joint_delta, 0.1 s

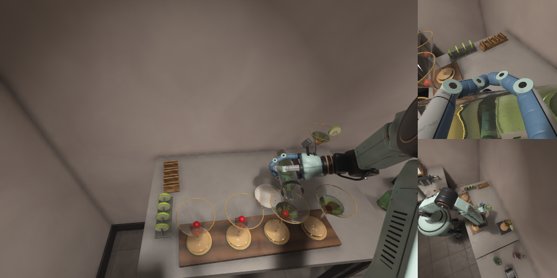R joints 34 37 107 68 82 -19, 470 -55 231, 30 88 -37, 64 -47 -61, 5, tips 0 -3 144, 7 3 145, -18 10 141. Torso joints 311. Base. Camera 54 204 751, 75 -6 -66, -8 -100 0

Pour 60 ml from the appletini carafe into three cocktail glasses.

R499499498496499509511t500520486i471485477m523486488
